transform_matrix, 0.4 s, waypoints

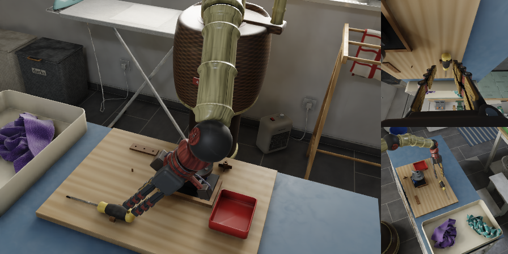R 789 111 106, 5 -58 -81, 99 11 -2, 46. Camera 1292 459 759, -74 -33 -59, -44 90 4
matrix: -0.098 0.994 0.045 0.789 0.805 0.106 -0.583 0.111 -0.585 -0.021 -0.811 0.106; gripper: 0.046

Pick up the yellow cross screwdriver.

matrix: -0.083 0.995 0.055 0.792 0.794 0.099 -0.599 0.108 -0.602 -0.006 -0.799 0.103
